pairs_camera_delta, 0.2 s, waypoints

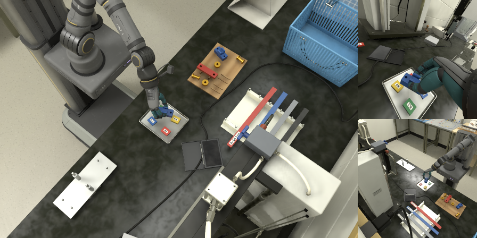R -52 -32 1278, 43 40 81, -22 91 -34, 19, tips 13 24 104, 17 55 105, 3 56 104. Base. Camera 1222, 0 -37 -93

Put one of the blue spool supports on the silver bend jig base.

position x=-57 y=+42 z=-17 rotation rx=+0.4 ry=+2.4 rz=+5.5 grip=-15 thumb thumb_x=+1 thumb_y=+14 thumb_z=-4 index index_x=+0 index_y=-10 index_z=-3 middle middle_x=+0 middle_y=-5 middle_z=-2 | base forward=+0 left=+0 turn_left=+0.0
